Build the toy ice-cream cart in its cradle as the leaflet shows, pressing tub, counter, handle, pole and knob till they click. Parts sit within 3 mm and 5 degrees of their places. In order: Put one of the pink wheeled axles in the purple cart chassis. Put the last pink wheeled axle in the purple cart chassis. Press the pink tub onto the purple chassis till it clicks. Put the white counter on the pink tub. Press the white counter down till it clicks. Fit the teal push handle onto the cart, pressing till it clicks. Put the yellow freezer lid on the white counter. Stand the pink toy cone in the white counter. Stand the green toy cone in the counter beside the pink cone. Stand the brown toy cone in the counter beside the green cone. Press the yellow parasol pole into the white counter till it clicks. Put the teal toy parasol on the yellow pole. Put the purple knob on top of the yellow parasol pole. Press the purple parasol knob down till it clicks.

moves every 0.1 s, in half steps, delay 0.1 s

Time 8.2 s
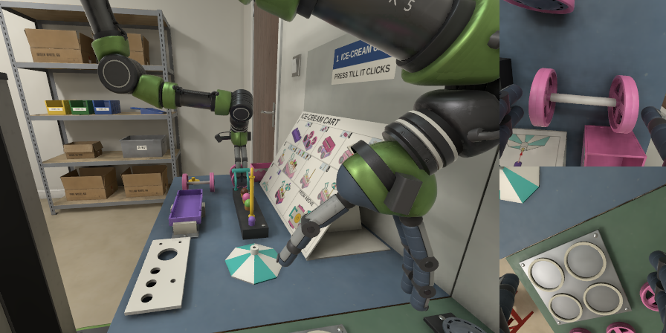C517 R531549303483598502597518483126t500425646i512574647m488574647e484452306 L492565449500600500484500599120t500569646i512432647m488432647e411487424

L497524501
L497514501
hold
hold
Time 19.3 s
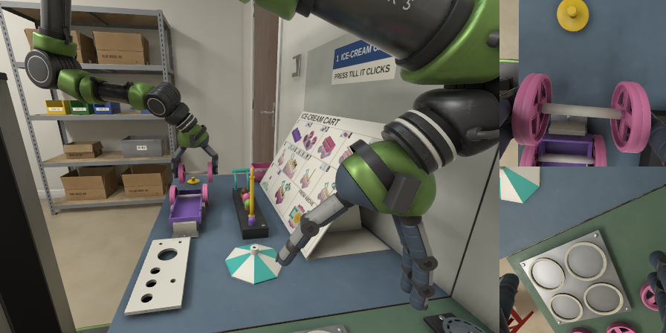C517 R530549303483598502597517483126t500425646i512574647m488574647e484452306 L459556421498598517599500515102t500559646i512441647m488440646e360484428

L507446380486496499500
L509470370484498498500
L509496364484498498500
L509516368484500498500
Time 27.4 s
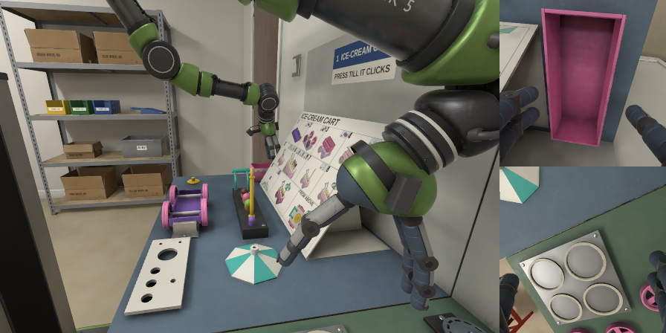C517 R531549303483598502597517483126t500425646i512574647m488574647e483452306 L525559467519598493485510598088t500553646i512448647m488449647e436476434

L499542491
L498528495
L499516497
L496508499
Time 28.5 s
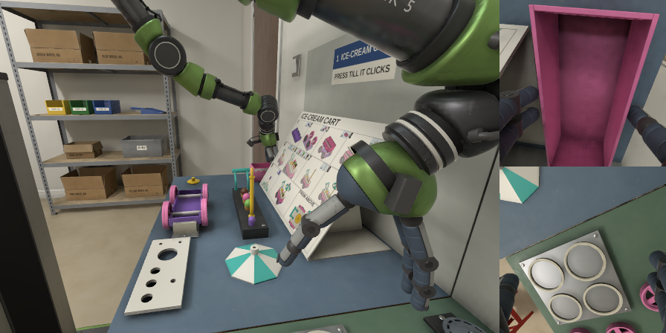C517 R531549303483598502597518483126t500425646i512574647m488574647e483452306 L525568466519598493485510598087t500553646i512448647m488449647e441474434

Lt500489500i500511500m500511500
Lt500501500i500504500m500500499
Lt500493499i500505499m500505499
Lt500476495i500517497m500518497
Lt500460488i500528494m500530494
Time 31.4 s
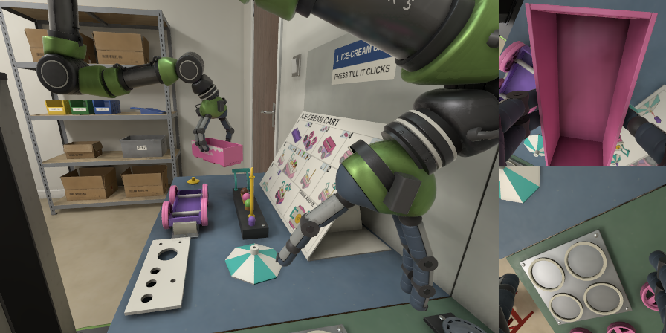C517 R530549303483598502597517483126t500425646i512574647m488574647e484452306 L474538421504598481577509563065t500541645i512459646m488459646e372487422

L445520377497556501500
L454524389497552501500
L460528405497546501500
L472528429497534501500
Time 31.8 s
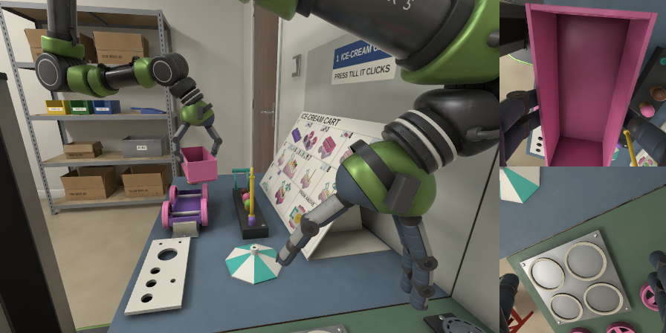C517 R530549303483598502597517483126t500425646i512574647m488574647e484452306 L464542399496598481594510532065t500541645i512459646m488459646e367486428

L482528454498522499500
L493522476498512499500
L496516490
hold
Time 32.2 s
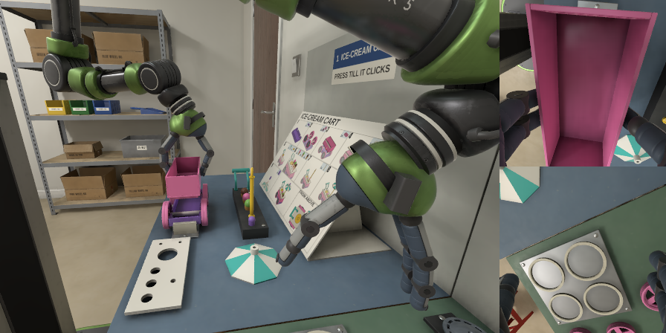C517 R531549303483598502597518483126t500425646i512574647m488574647e484452306 L461546389493598482598510515065t500541645i512459646m488459646e368486431

hold
hold
L501514498
L501528498499500502500
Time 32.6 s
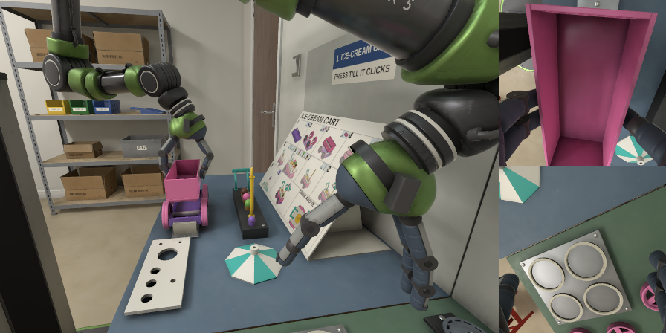C517 R531549303483598502597517483126t500425646i512574647m488574647e484452306 L461548389492598481598510514065t500541645i512459646m488459646e368486431

L501540498
L500544500
L497540501
L497532501
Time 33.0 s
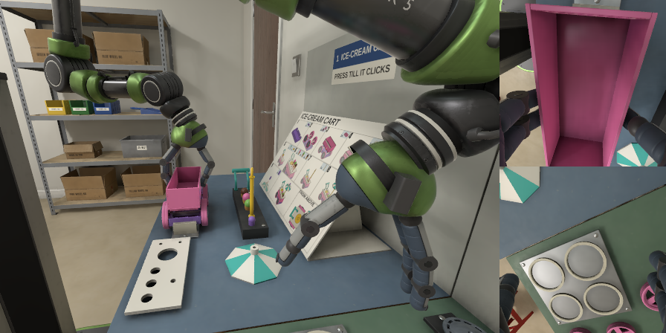C517 R531549303483598502597517483126t500425646i512574647m488574647e484452306 L461554388491598481598511514065t500541645i512459646m488459646e370486431

L497518501
hold
hold
L497506501
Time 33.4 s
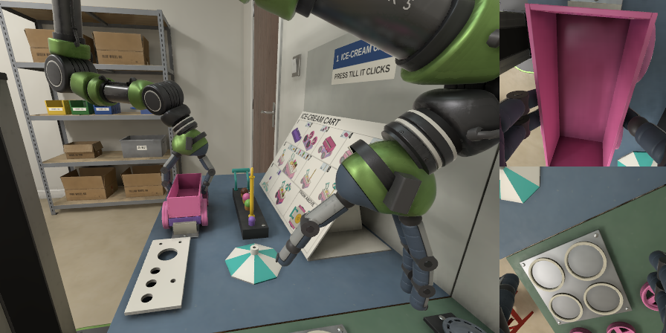C517 R530549303483598502597517483126t500425646i512574647m488574647e484452306 L461558388492598481598511514065t500541645i512459646m488458646e370486430

L497512501
L497518501
L497524501
L497530501
L495534502
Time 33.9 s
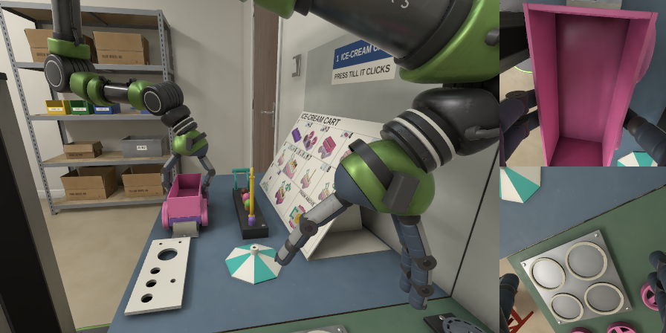C517 R530549303483598502597517483126t500425646i512574647m488574647e484452306 L461559388492598481598511514065t500540644i512458646m488458646e370486430

L495534502
hold
L493524502502500501500
L493516502
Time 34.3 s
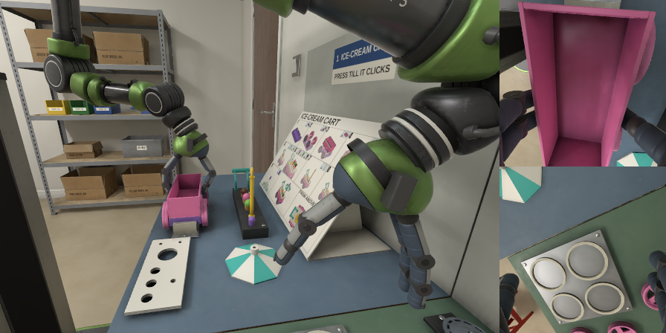C517 R530549303483598502597517483126t500425646i512574647m488574647e484452306 L462559388492598480598511514065t500538644i512456646m488456645e371487430

L493510502
L493504502
L493504502
hold
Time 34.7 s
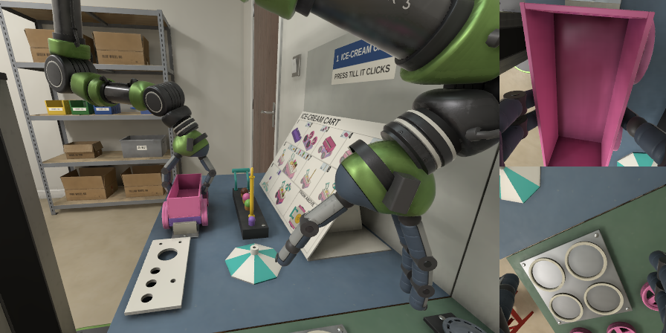C517 R530549303483598502597517483126t500425646i512574647m488574647e484452306 L462559388492598481598511514065t500539644i512457646m488457646e371487430

hold
L497498501
Lt500460486i500537492m500537492
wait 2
Lt500465489i500532494m500532494
Lt500485498i500514499m500514499
Lt500501500i500499500m500499500
Lt500502500i500498500m500498500
Lt500502500i500497500m500497500
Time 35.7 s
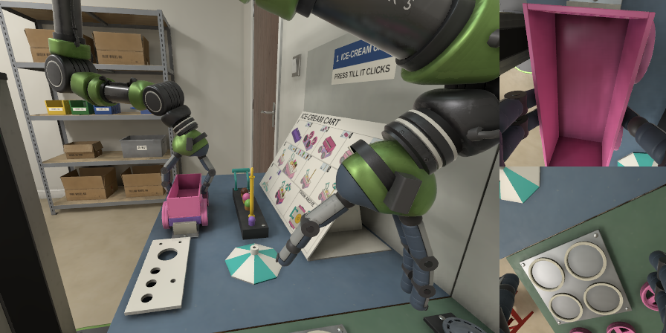C517 R531549303483598502597517483126t500425646i512574647m488574647e484452306 L461559388492598481598511514069t500542644i512455646m488455646e370486430

Lt500503500i500497500m500497500
Lt500512500i500491500m500491500
Lt500514501i500490500m500490500
Lt500510501i500494500m500494500
hold
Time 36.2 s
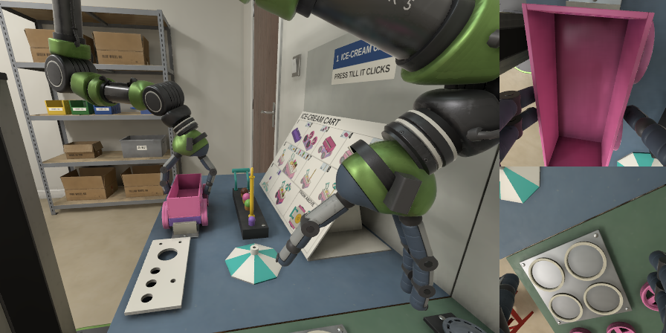C517 R531549303483598502597518483126t500425646i512574647m488574647e484452306 L461559388492598481598511514088t500552645i512447646m488447646e370486430

hold
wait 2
L496484500
L496464500
L497446492
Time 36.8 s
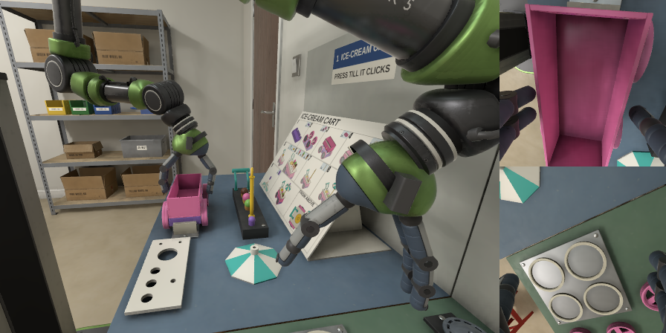C517 R531549303483598502597518483126t500425646i512574647m488574647e484452306 L461557388492598481598511514094t500556645i512445646m488445646e370486430

L498438482503500499500
L500448457505500498500
L503466432507500494500
L506486410509500495500
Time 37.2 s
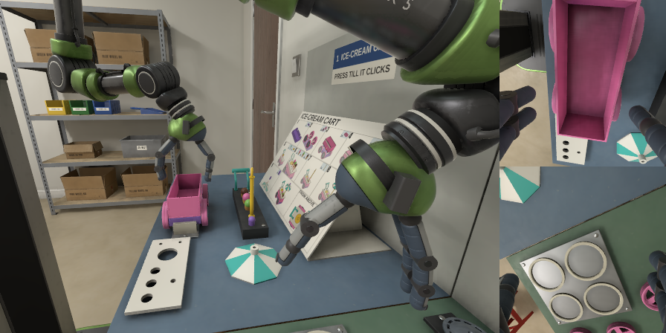C517 R530549303483598502597517483126t500425646i512574647m488574647e484452306 L461547384493598483598510515094t500556645i512445646m488445646e371486432

L505498396511500494500
L503512385512498496500
L500522375512498496500
L499532377512500496500
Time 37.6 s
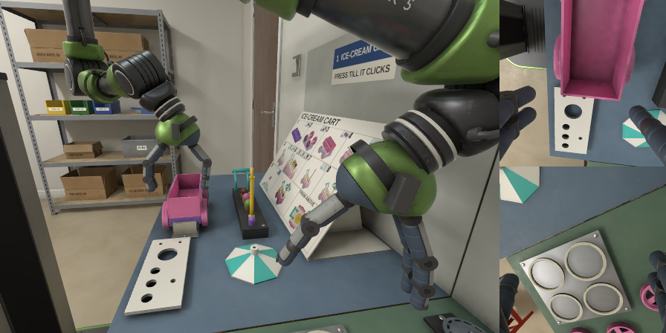C517 R531549303483598502597517483126t500425646i512574647m488574647e484452306 L462548365496599490599505516094t500556645i512445646m488445646e383488429

L497536383510500497500
L496540397510500497500
L496540412507500498500
L497536437505500498500
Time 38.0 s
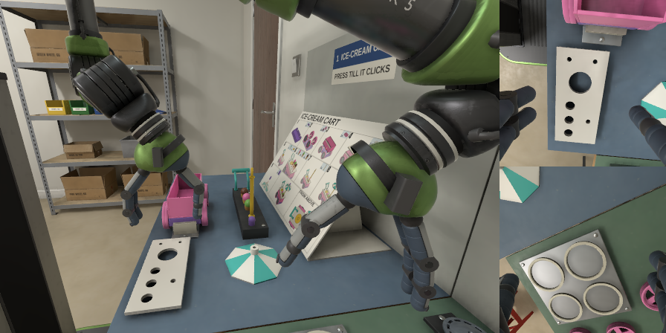C517 R531549303483598502597517483126t500425646i512574647m488574647e484452306 L462555344498600498599502516094t500556645i512445646m488445646e395489414

L498532461503500499500
L497524480
L497518492
L496510499
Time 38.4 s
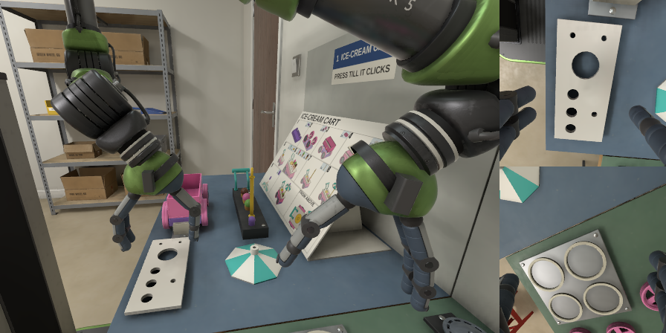C517 R531549303483598502597518483126t500425646i512574647m488574647e484452306 L462561336499600500599501516094t500556645i512445646m488445646e400487406

hold
hold
hold
L499516502
L499534504
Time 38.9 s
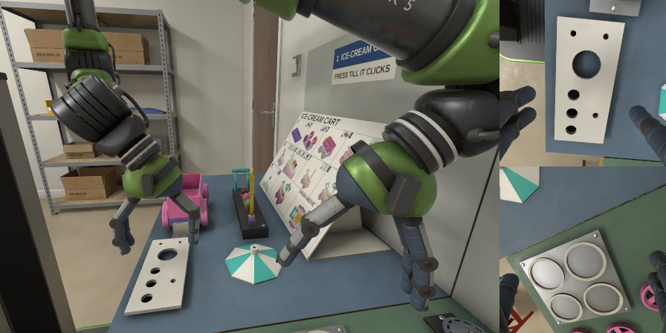C517 R531549303483598502597518483126t500425646i512574647m488574647e484452306 L462562336499600500599501516094t500556645i512445646m488445646e401487405

L499550504
L497554501
L497546501
L497536501
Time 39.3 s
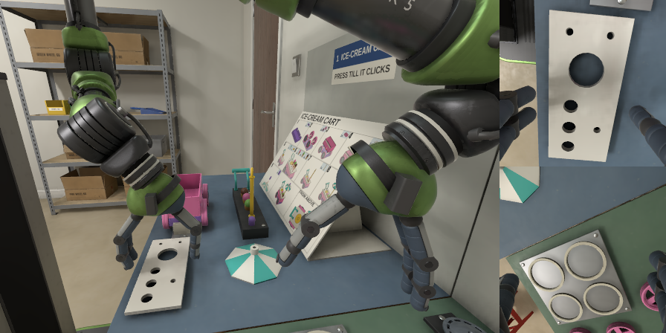C517 R531549303483598502597517483126t500425646i512574647m488574647e484452306 L462571336499600500599501516094t500556645i512445646m488445646e402487403

L497522501
L497514501
hold
hold
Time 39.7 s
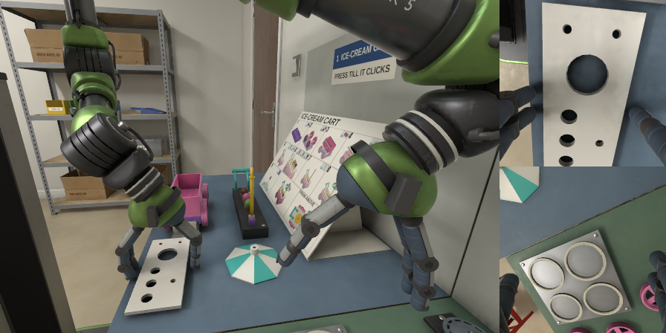C517 R531549303483598502597518483126t500425646i512574647m488574647e484452306 L462575336499600500599501516094t500556645i512445646m488445646e403486401

hold
Lt500491500i500509500m500510500
Lt500487500i500512500m500513500
Lt500487500i500512500m500513500
Lt500496500i500503500m500503500
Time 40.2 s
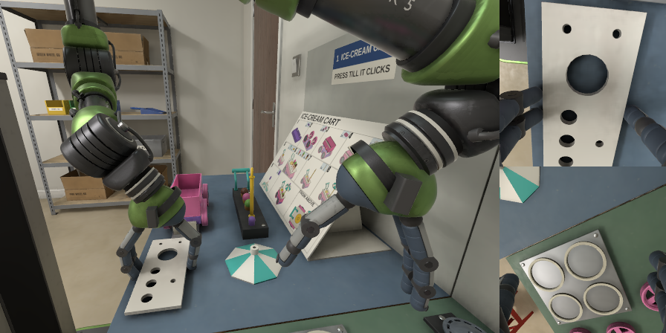C517 R531549303483598502597518483126t500425646i512574647m488574647e484452306 L462575336499600500599501516077t500548645i512454646m488454646e403486401

Lt500489500i500507500m500508500
L499500502t500480498i500514499m500515499
Lt500476497i500517499m500518499
Lt500475496i500519498m500520498
L497488501i500520498m500521498
L498468499t500476497
L501438496500500500500
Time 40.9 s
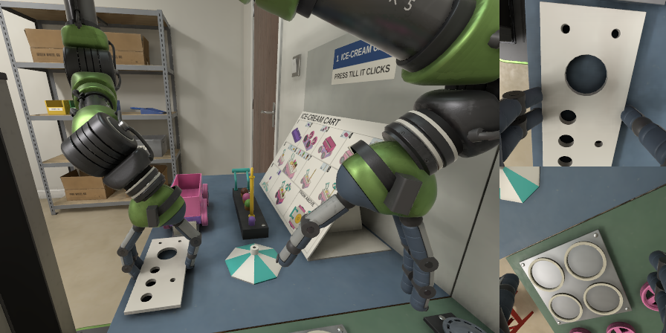C517 R531549303483598502597518483126t500425646i512574647m488574647e484452306 L462574336499600500599501516074t500546645i512455646m488455646e403486402

L505410493502500501500
L506394502502502501500
L503394520504502501500
L501408548
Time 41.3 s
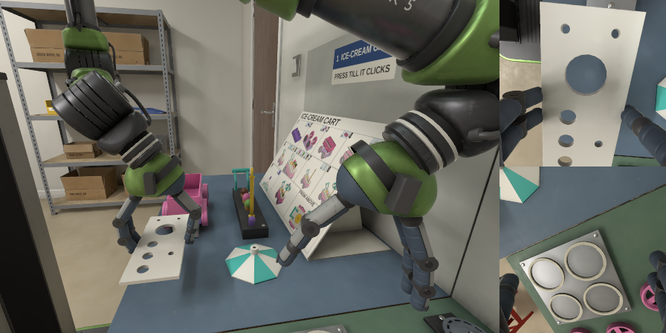C517 R531549303483598502597518483126t500425646i512574647m488574647e484452306 L463558336499600501599501515074t500546645i512455646m488455646e401487404

L498424570
L494444597
L491464621498500499500
L488482639498498499500
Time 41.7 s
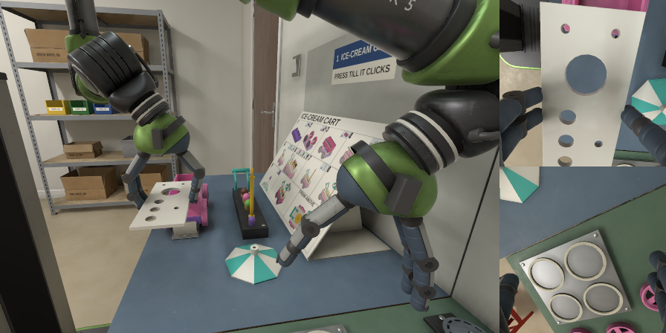C517 R531549303483598502597518483126t500425646i512574647m488574647e484452306 L463545349498600501599502515074t500546645i512455646m488455646e396489414

L487496647498498499500
L487504641
L490508629
L491510604501498498500
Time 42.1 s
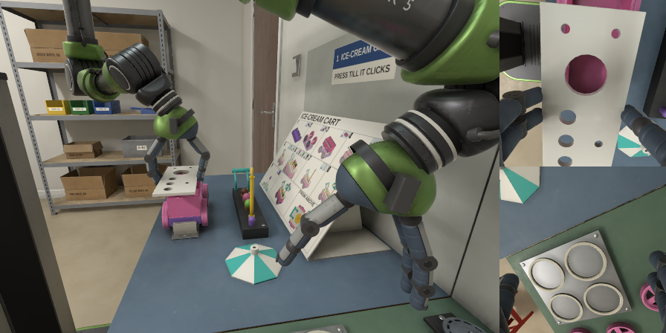C517 R531549303483598502597518483126t500425646i512574647m488574647e484452306 L461544375498600500599502516074t500546645i512455646m488455646e382488429

L493514572
L495516541
L496518520
hold
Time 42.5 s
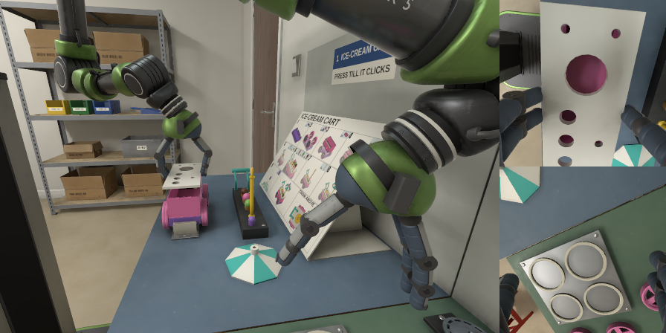C517 R530549303483598502597517483126t500425646i512574647m488574647e484452306 L460547388499600500599501517074t500546645i512455646m488455646e373487434

L499506502
hold
hold
hold
L497508501
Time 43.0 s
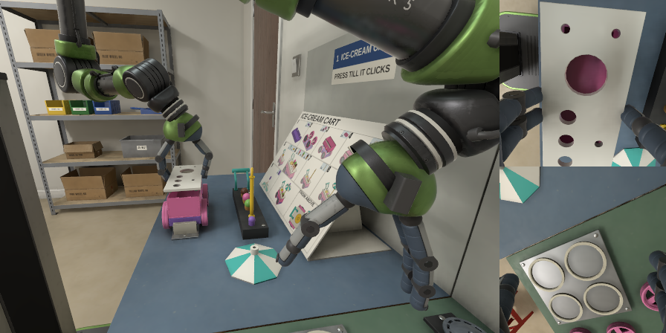C517 R531549303483598502597517483126t500425646i512574647m488574647e484452306 L461548388499600500599501517074t500546645i512455646m488455646e372487434

L497518501497502501500
L499524502
L499522502
hold
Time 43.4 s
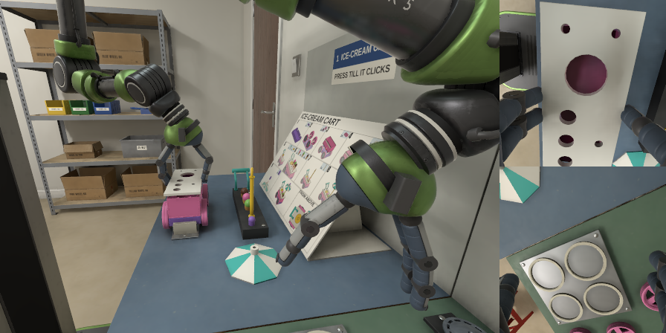C517 R531549303483598502597517483126t500425646i512574647m488574647e484452306 L461552388498600499599502516074t500546645i512455646m488455646e372487434

hold
L498500499
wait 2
L497500501t500488500i500510500m500511500
Lt500501500i500500501m500500501
Lt500501500i500499500m500499500
Lt500502500i500498500m500498500
Lt500503500i500497500m500497500
